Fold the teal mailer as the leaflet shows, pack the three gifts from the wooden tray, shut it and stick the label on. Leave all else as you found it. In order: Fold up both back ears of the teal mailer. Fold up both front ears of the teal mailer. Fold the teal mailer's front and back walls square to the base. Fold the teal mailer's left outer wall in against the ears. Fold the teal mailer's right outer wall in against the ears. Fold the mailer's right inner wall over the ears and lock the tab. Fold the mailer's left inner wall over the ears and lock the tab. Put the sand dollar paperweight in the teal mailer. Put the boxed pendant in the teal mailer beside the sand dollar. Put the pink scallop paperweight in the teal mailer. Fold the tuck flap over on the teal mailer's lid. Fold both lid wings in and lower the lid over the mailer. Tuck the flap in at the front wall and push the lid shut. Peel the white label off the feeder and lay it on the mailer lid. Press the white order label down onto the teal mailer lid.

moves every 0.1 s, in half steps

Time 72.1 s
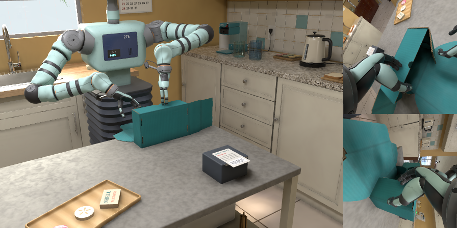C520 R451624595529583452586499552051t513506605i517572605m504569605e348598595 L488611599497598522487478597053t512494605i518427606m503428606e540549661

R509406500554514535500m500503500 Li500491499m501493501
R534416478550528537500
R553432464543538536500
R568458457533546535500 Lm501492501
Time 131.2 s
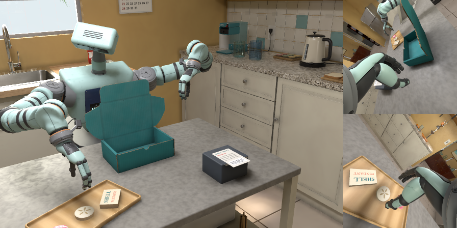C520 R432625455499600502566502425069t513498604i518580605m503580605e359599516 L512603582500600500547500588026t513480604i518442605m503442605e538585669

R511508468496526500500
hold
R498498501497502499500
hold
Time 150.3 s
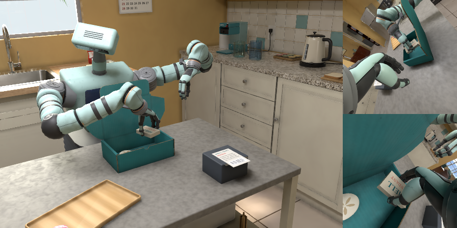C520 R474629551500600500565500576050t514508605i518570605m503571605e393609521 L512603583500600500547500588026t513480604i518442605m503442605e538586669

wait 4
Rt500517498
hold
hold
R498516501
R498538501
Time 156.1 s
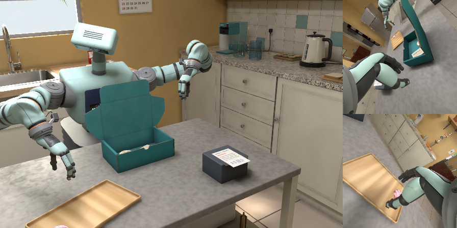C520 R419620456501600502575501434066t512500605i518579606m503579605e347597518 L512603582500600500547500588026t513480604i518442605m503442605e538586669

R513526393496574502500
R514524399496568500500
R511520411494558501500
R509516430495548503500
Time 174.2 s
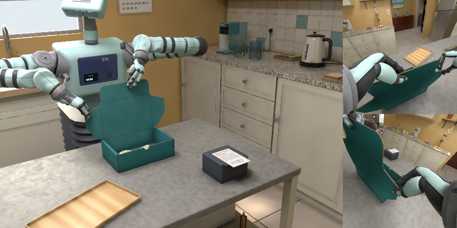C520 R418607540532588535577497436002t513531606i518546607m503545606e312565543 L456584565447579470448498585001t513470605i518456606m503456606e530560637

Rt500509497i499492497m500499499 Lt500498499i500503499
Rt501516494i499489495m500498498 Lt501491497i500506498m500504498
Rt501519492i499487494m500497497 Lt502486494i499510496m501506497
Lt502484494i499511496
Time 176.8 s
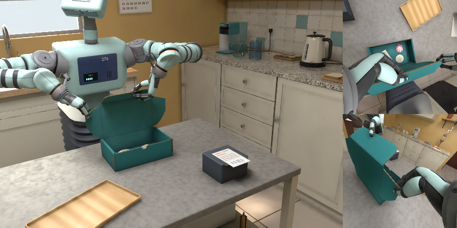C520 R418607540532588535577497436000t513533605i519545606m503542604e312565542 L463593554410534528477410537000t515471605i516461604m504459605e522564622

L508552494531500518500
L504544500522500513500
L501526502512500505500t499483493i499510496
L500510504504500500500
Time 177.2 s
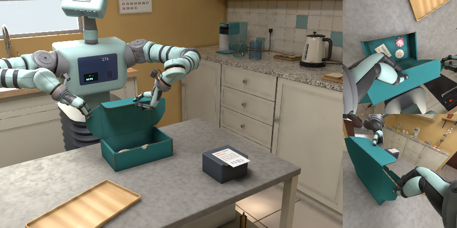C520 R418607540532588535577497436000t513533605i519544606m503542604e312565542 L464600553408522532486404524000t516470604i518458605m504460604e519569618

hold
hold
hold
L501498502500500500500
hold
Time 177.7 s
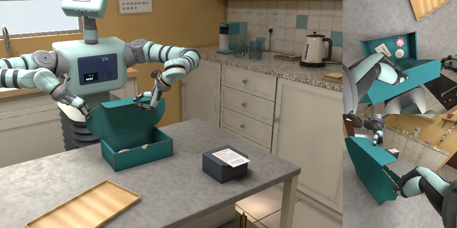C520 R418607540532588535577497436000t513533605i519544606m503542604e312565542 L464600553408521532486404523000t516470604i518459605m504460604e519569618

Lt497483494m500501500
hold
Lt497485495i499508497
Lt499494498i499503499m500501499
Lt501500500i500499500m500500499
Lt500501500m500499500
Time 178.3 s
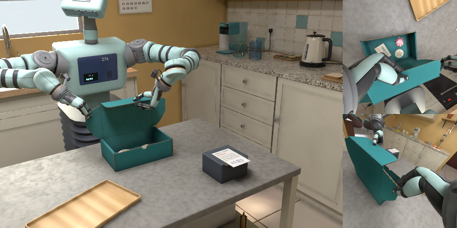C520 R418607540532588535577497436000t513533605i519544606m503542604e312565542 L464599553408521532486404523000t516471605i518459605m503460604e519569618

Lt500501499i500498500m500497500
L498500505t500500499i500496501
Lt500502499i500491502m500494500
Lt498507500i500484502m500487501
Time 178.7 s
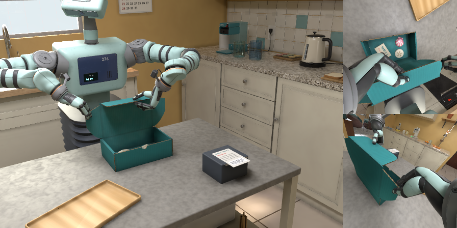C520 R418607540532588535577497436000t513533605i519544606m503542604e312565542 L464600553408521532486404523006t516476605i517459605m503457604e519569618

Lt497508500i500484501m500487501
Lt496506499
Lt496503499i500495499
Lt496499499
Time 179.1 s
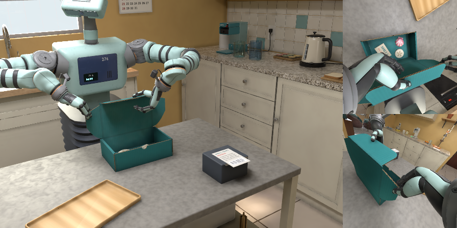C520 R418607540532588535577497436000t513533605i519544606m503542604e312565542 L463600553408521532486404523030t514487604i517444606m503444605e519569618

Lt497497499
Lt498495500
Lt498495500
Lt498494500
Lt498493499
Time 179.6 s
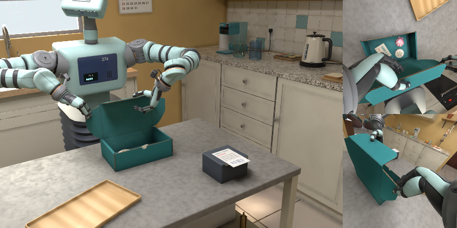C520 R418607540532588535577497436000t513533605i519544606m503542604e312565542 L463600553408521532486404523030t512487604i517444606m503444605e519569618

Lt499492499
L504498503t499492499
L515492499499500498500t499492499
L529486496496500497500t499495500i500498500m500498500
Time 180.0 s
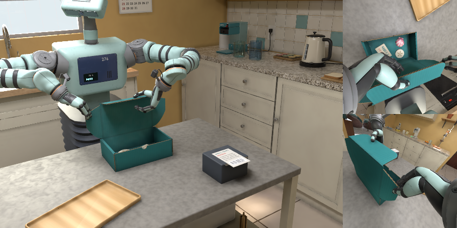C520 R418607540532588535577497436000t514533605i519544606m503542604e312565542 L465599553408522532485404523026t512483604i517444606m503444605e519569618

L543476501490502494500
L550468506481506489500t500498500m500498500
L552464518469510482500
L554462531457514477500t500499500
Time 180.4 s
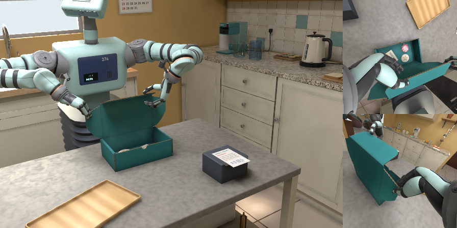C520 R418607540532588535577497436000t514533605i519545606m503542604e312565542 L475594553411534532479410538027t512481604i517442606m503442605e523565623

L555462542448518473500t500500499
L552462550444520470500t501501500
L551462552441520467500t501502500
L551464552439520468500t501501501
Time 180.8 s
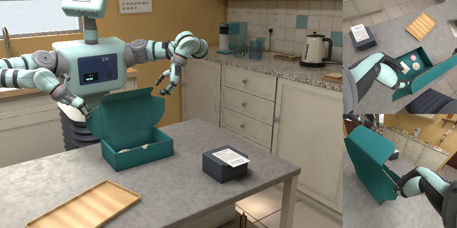C520 R418607540532588535577497436000t514533605i519544606m503542604e312565542 L487587563427565522469441574027t512482604i517442606m503441605e531563642

L549466553442520469500t500499501
L545472553444518470500t500498500
L531492552453516474500
L517512552463514481500e500524588
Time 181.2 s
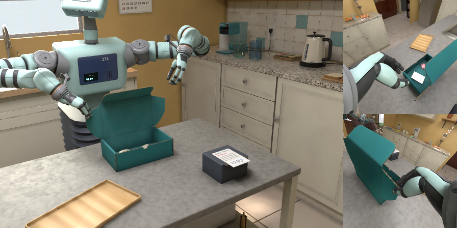C520 R418607540532588535577497436000t514533605i519544606m503542604e312565542 L497583573446584498472484595026t513480605i517442606m503441605e535565665

L498532548476510488500e495522574
L484548544485506492500
L477554539
L475550531
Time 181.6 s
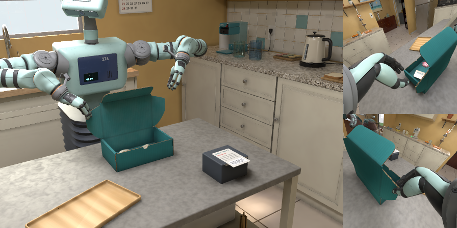C520 R418607540532588535577497436000t514533605i519544606m503542604e312565542 L495593583452587489476500597026t513480604i517442606m503441605e533568680

L484530517
hold
hold
L499498503
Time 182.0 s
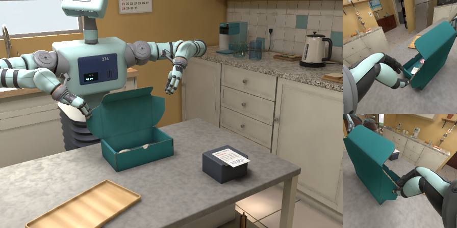C520 R419607540532588535577497436000t514533605i519544606m503542604e312565542 L494597584452587489476499597026t513480604i517442606m503441605e533569682

hold
L496500502
Ri497485493m501497498 L491512500
L486526498
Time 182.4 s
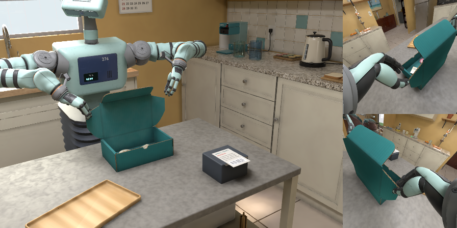C520 R418607540532588535577497436000t513533605i518544606m504542604e312565542 L492599584452587489476499597026t513480604i517442606m503441605e533569682

L483532497
Ri499487494m500498499 L480532497
L483526497500502500500
L488518499
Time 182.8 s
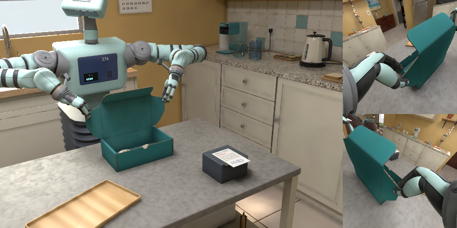C520 R419607541532588535577497436000t512533605i514544605m504542603e312565542 L489606583452587490477499597026t513480604i517442606m503441605e533575679

Rt501517493i503488495 L491510500
hold
hold
Ri498486494 Lt500498500i500504500m500503500
